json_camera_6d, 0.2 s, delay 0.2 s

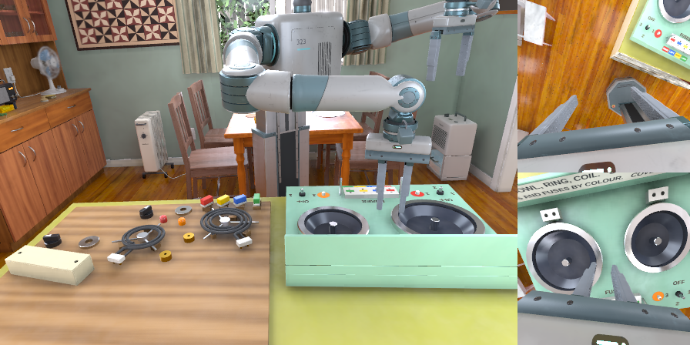R 310 76 801, 5 92 39, -92 -11 37, 37. L 583 -306 1062, 5 91 40, -89 23 -40, 128. Base. Camera 507, -5 -91 -40
{"right": {"position": [0.310, 0.076, 0.801], "rotation": [-0.383, 0.383, -0.841, -0.922, -0.106, 0.371], "gripper": 0.037}, "left": {"position": [0.583, -0.306, 1.062], "rotation": [0.462, 0.335, -0.821, -0.886, 0.229, -0.404], "gripper": 0.128}, "base": [0.000, 0.000, 0.000]}

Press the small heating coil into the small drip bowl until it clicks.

{"right": {"position": [0.212, 0.075, 0.805], "rotation": [-0.374, 0.391, -0.841, -0.926, -0.108, 0.362], "gripper": 0.037}, "left": {"position": [0.582, -0.306, 1.062], "rotation": [0.462, 0.335, -0.822, -0.885, 0.231, -0.403], "gripper": 0.128}, "base": [0.000, 0.000, 0.000]}
